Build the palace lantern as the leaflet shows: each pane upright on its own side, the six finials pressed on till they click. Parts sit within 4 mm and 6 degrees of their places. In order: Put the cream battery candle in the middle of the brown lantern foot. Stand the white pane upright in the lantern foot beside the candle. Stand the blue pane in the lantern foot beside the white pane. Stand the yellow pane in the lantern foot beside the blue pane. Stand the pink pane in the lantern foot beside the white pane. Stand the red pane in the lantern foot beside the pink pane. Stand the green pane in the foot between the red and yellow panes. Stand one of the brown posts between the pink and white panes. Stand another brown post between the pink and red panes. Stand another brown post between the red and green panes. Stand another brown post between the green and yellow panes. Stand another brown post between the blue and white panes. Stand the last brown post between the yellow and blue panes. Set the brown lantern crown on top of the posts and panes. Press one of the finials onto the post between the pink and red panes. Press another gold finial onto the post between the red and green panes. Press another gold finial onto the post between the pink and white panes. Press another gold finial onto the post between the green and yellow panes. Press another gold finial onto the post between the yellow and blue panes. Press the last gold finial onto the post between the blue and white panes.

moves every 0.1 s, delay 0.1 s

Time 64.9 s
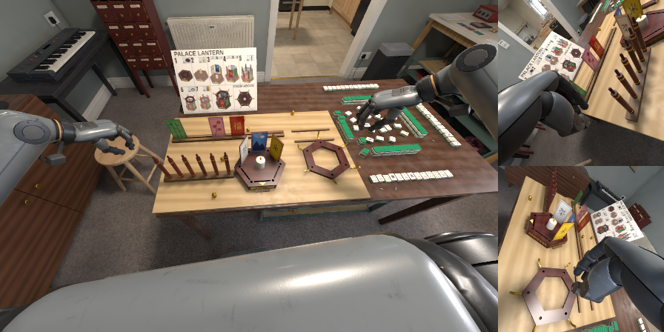C557 R594595347500600501411500545011t517533623i525560625m506560624r487540567e623564253 L399609341501599514440512421011t516467624i525439625m506440624r487460566e377581232 E492558

L560513558509497499500e530541550
L566506557505495498500e534531556
L562501552498490496500e535519559
L553497546492485495500
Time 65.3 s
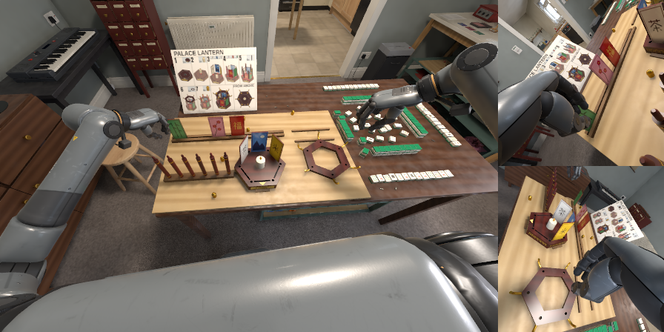C557 R594595347500600501411500545011t517533623i525560625m506560624r487540567e623564253 L423615365502598521446519418011t516467624i525439625m506440624r487460566e391594255 E492558

L545495541489481495500
L541491537488479496500e533492553
L539488532490479498500e532486548
L537484528493479500500e531483542
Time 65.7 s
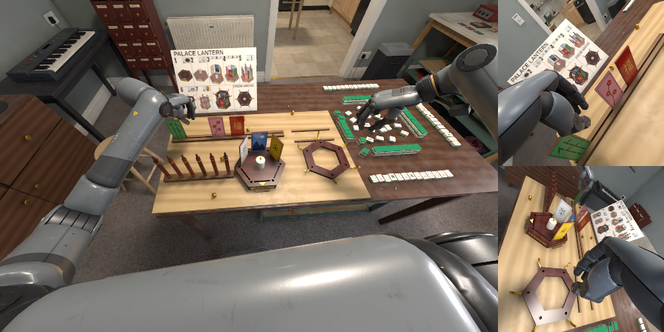C557 R594595347500600501411500545011t517533623i525560625m506560624r487540567e623564253 L443612382505600505472506404011t516467624i525439625m506440624r487460566e405591278 E492558

L533483523495481501500e529483535
L528482518497483502500e526483529
L523483514499486503500e522485522
L518486510501489502500e517488516
